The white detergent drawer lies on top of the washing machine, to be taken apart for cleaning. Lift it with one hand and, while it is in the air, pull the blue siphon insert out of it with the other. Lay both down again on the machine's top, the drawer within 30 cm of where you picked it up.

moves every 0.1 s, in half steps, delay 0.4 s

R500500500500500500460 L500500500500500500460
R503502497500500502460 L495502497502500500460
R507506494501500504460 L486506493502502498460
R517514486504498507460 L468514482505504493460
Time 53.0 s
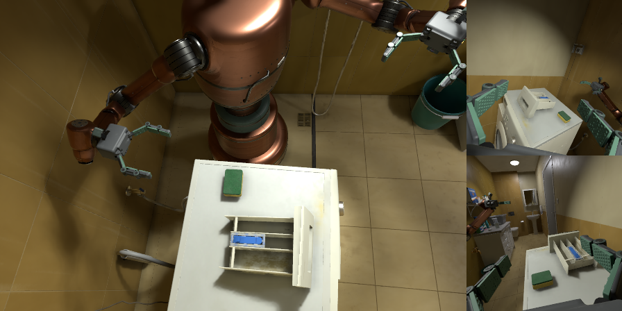C566 R425707341596507473474485405138e359760425 L595673375432507427427502568138e621731481

R530524477505498513460 L446522469508508488460
R546536466508496519460 L422532453512512481460
R559548452510496527460 L403542439515514476460
R572556444511496530460 L389548432519516473460
R579562438512496534460 L382552429520516471460
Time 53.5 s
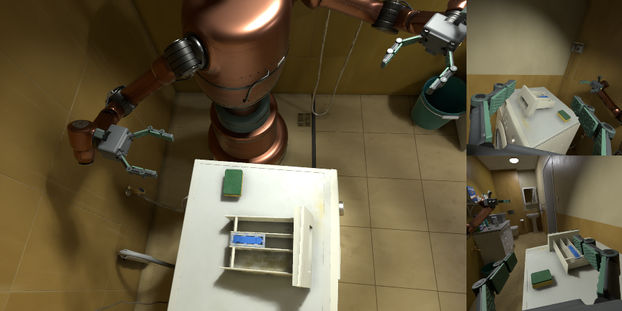C566 R427709340596510474475486404110e359759424 L592675374431510428428502569108e621730480

R583564437512496536460 L380554428520516471460
R582566435514496536460 L378554428520516471463
R582566435514496538463 L378554428520516471500
R584566435514496538500 L380554428520516471500
R584566435512496538500 L378554428520518469500
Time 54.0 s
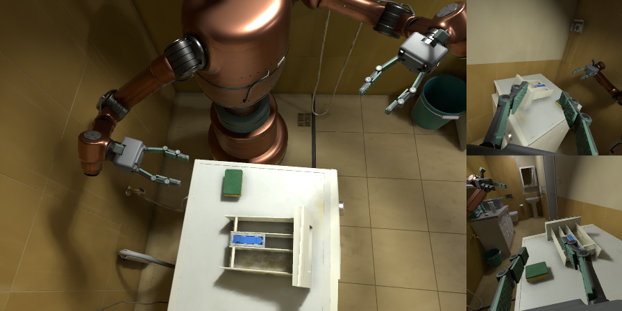C566 R440719330593529478481488403064e354749411 L572683361428529438436505577062e619723467

R584566435512494536500 L380552428518518470500
R582566435512496536500e526396384 L380552428518518470500
R580564436512496536500 L380552428518516471500
R573558441512496534500 L380552428520516471500
R565550449508496529500 L378552428520516471500
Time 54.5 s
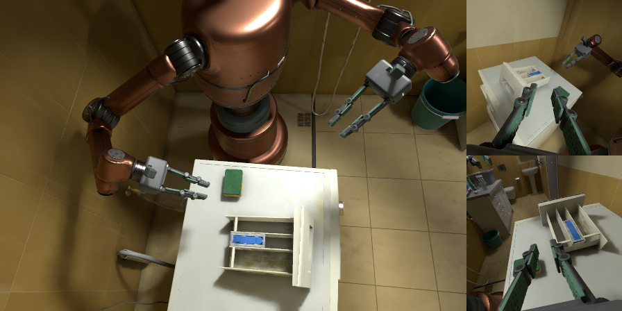C566 R455731317584552486487494401027e354734391 L549694348429550451446506584035e610712449

R550538458507498523500 L378552428520516469500
R534528470503500516500 L378552428518516470500
R521516481502500510500 L385550433516514472500
L397546438515512474500
L416536451512510479500
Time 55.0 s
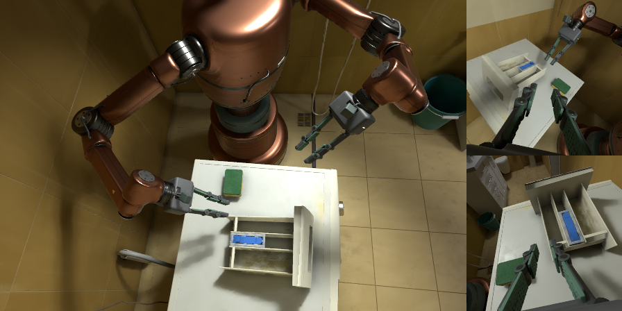C566 R469742306572569493491499400027e361715371 L527703334435568467458503590035e593700429

L437526464509508484500
L460516478
hold
hold
hold
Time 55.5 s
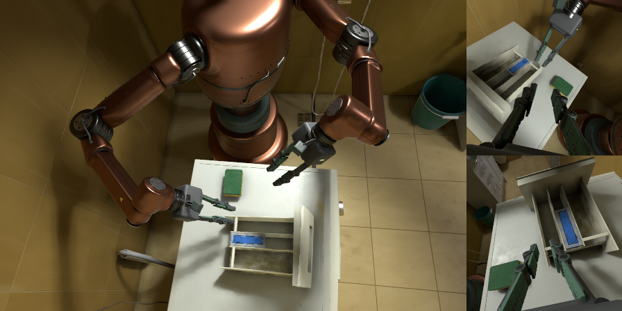C566 R471744304569572494491500400027e364711367 L508712323444580480466500594035e567690415

R500498502 L500498500
hold
hold
hold
hold
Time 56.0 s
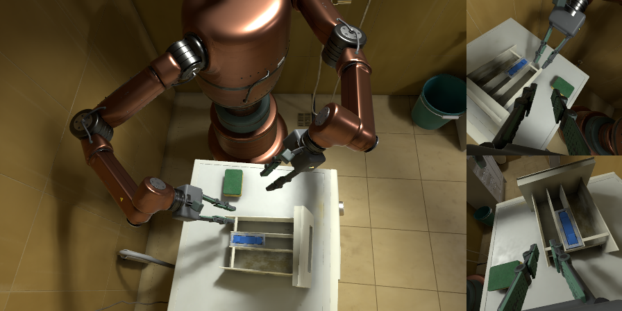C566 R471744304569572494491500400027e364711368 L505713322446582481467500594035e562688413

R500498502 L500498502
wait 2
R509506504
R519514504
R536530505
R548544504
R557556500
R559560499
R557560498
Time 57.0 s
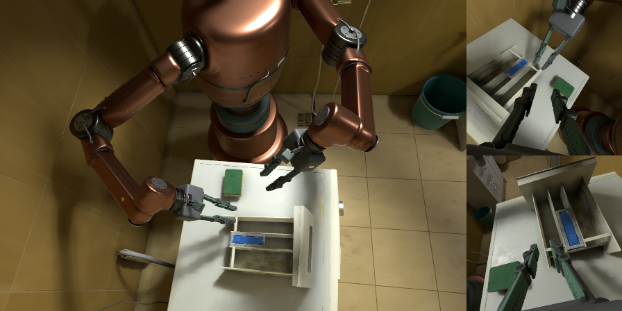C566 R474746304569572494492500400027e365711367 L505713322446582481467500594035e562688413

R551556499
R536546498
R522536499
R510522500
hold
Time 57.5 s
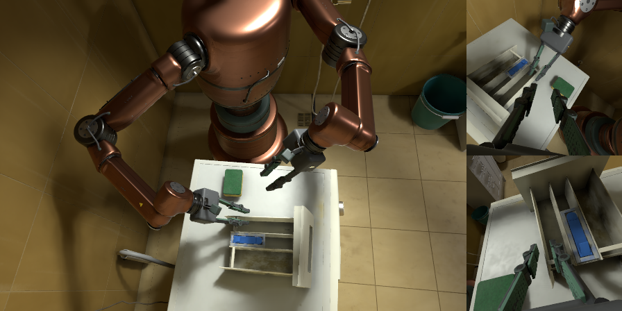C566 R484757304569572494492500400027e370712361 L505713322446582481467500594035e562688413

hold
hold
R500500500500500500473
hold
hold
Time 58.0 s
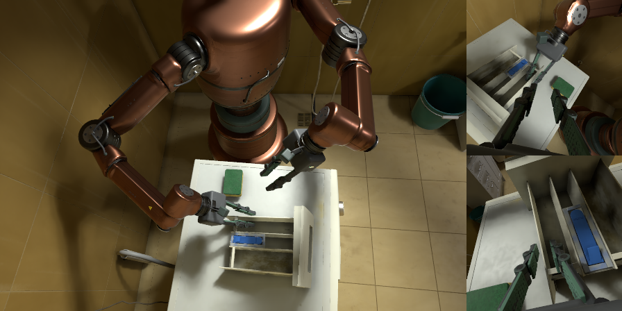C566 R487761304569572494491500400027e371714360 L505713322446582481467500594035e562688413

hold
hold
hold
hold
hold
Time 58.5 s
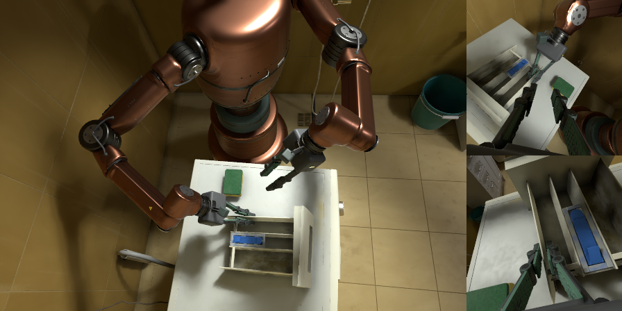C566 R487761304569572494491500400003e371714360 L505713322445582481467500594035e562688413

hold
hold
R500486502
R501472504
R503444514500500502500
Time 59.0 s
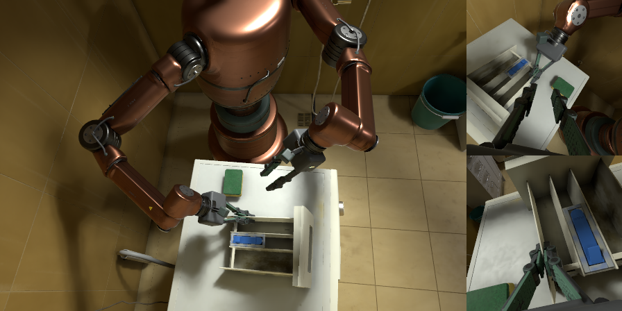C566 R487761304569572494492500400002e371714360 L505713322445582481467500594035e562688413

R509422531498494502500
R517414560497480507500
R526418591496468511500e510432492
R533428616495456515500
R538438629496452517500
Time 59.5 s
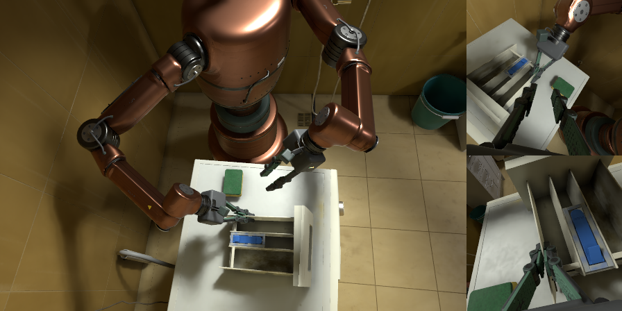C566 R487756305567574495491501400002e371709359 L505713321445582481467500594035e562688413

R537446631496452517500
R532454622497456515500
R527464596498466511500
R519474568499476506500 L500498502
R512484538
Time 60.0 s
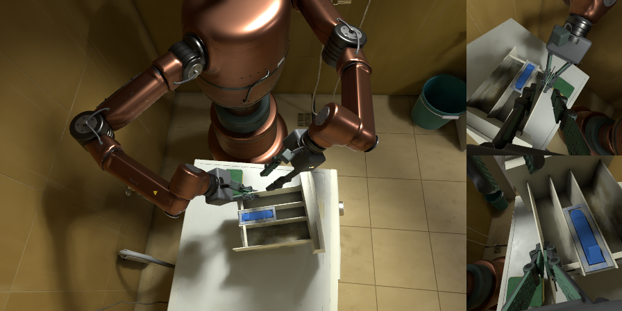C566 R492743324558581510517500401002e376694356 L505713322445582481467500594035e562688413

R508490519500492498500
hold
hold
R502496502499500494500
hold
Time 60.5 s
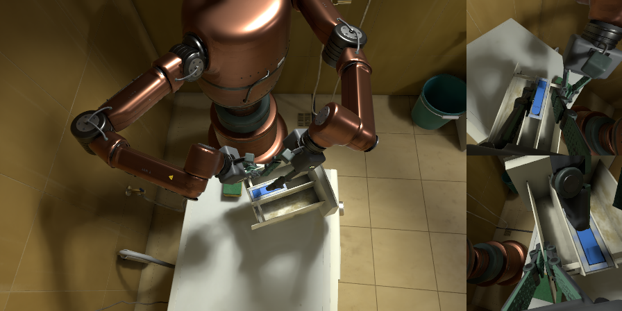C566 R496739337550585518532501405002e380691353 L505713322446582481467500594035e562688413

hold
hold
hold
L496506499
L491516498
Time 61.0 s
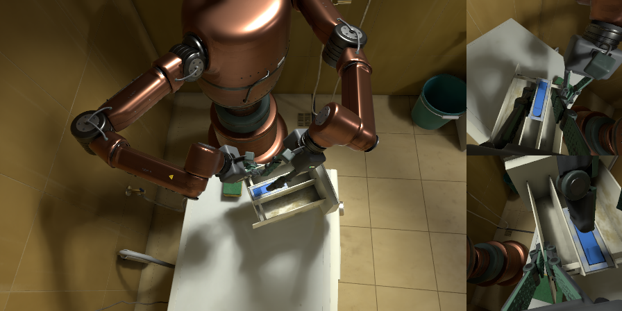C566 R496738338551584518533500406002e380691353 L505713322445582481467500594035e562688414

L482534494502500500500
L476548491
R504498499499500496500 L473556489
L472556492502498502500
L476546493
L483536496
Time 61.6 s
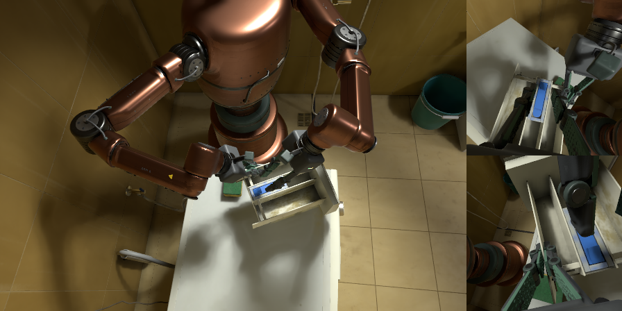C566 R496738338551584518533500406002e380691353 L504715321446582481467500594035e561690413

L485528497
L489522498
L492514500
hold
L498502500
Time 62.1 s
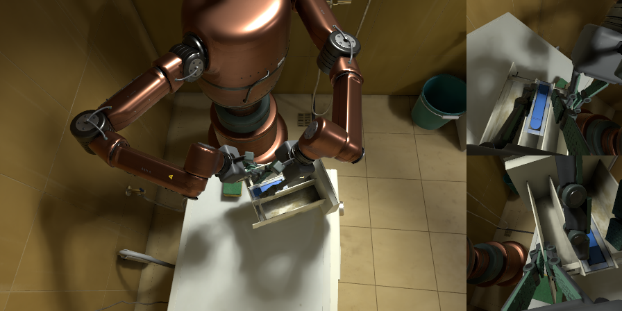C566 R496738338551584518533500406002e380691353 L500725319445582482466498594035e559695412

hold
L500502500498500500490
L500500500498500500490
L500500502498500500490
L502500500500500500490
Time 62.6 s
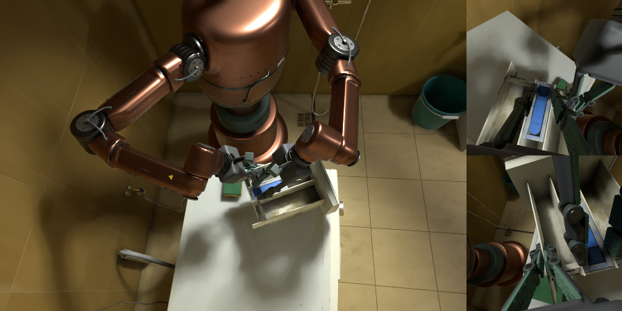C566 R496739338551584518532501405002e380691353 L498727319445582482466498594035e558696412

L500500502500500500476
R502496502
hold
L500500502
hold
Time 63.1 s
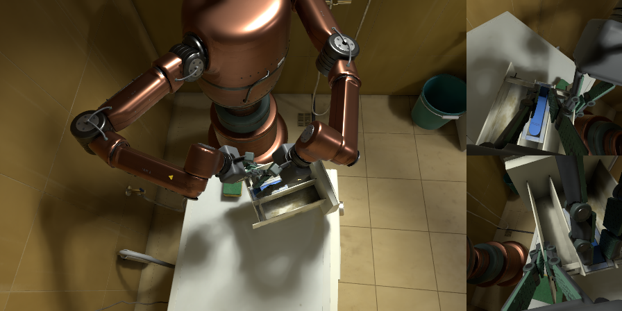C566 R496738338551584518533501406002e380691353 L498727319445581482466498594016e558696412

hold
hold
hold
L500490502
L500480502
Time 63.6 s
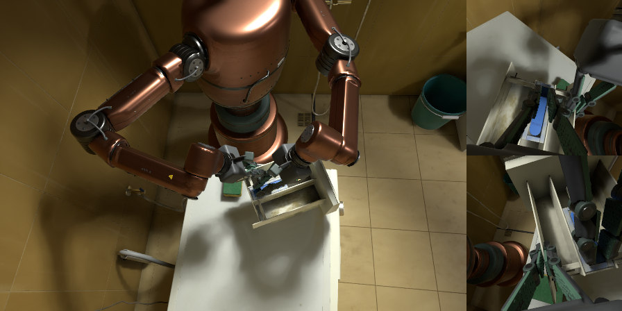C566 R496738338551584518533500406002e380691353 L498727319445581482466498594015e559696412

L500466502
L500454502
L502446502
L507444503
L513442505
L523436509
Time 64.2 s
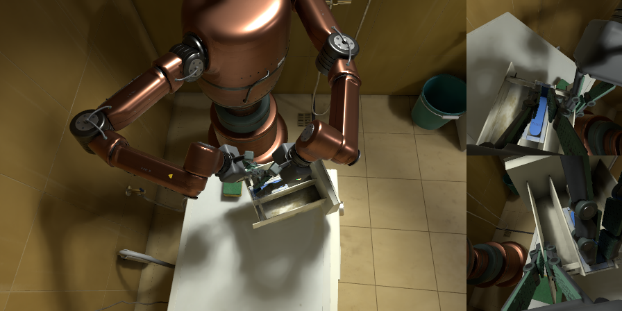C566 R496738338551584517533499406002e379690354 L498724319445581481467499594015e558694412

L525440511
L523450509
hold
L507482505
hold
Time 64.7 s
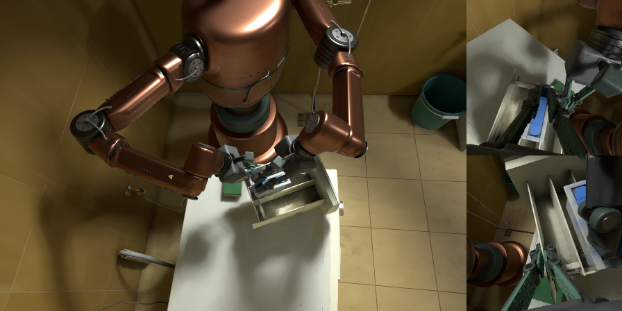C566 R496738338551584518533500406002e380691353 L501713320445581481466499594015e557687412

hold
L500498502
hold
R502498500
R500500492499504494500 L503498505498498502500
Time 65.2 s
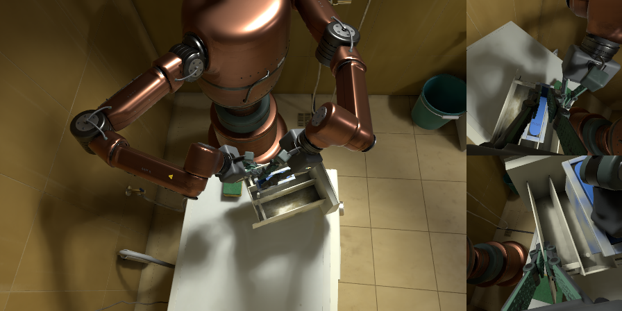C566 R496738338551584518533500406002e380691353 L503709320445581482466498594015e557685412

R497504478500508492500 L508494510495494505500
R492514455500516490500e481494518 L519494521492486512500
R487524431501526485500 L527498531488480519500e623566539
R480534406500534482500 L533518540485474526500e643600555
R474542389502542479500 L534546542482470530500
R468544378501546477500 L528584537480470531500
R468546380501546477500 L520618528482470529500
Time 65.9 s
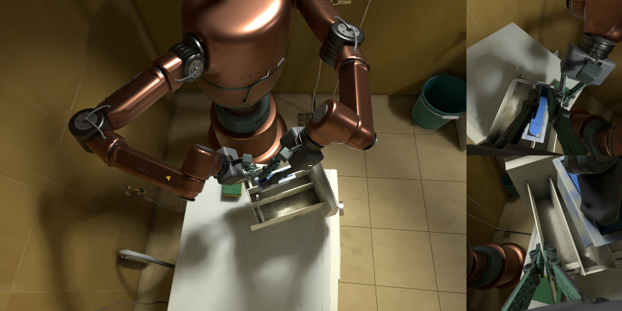C566 R495740334554583516528500404002e377690355 L504708322444580478463500593015e567689415

R471548394500540480500 L512640520483474526500
R477550413499532484500 L507650515485476526500
R485558440497522488500 L506650511487478523500
R492562465 L506646509486478521500
R497556484 L506628507489484517500
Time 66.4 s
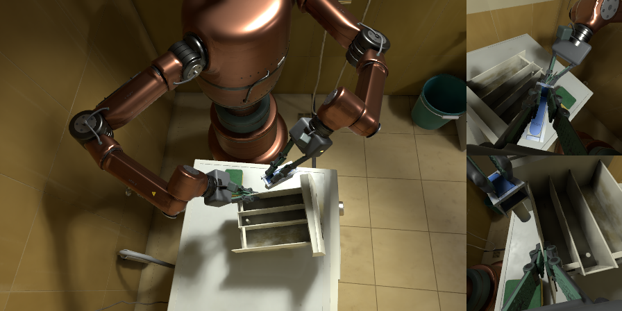C566 R490748314566575501502499400002e371702359 L509721327437565457445502584015e590714428

R499542494 L502608508
R500526498 L501578506
L499554504
L500532502500498500500
R500500502498500498500
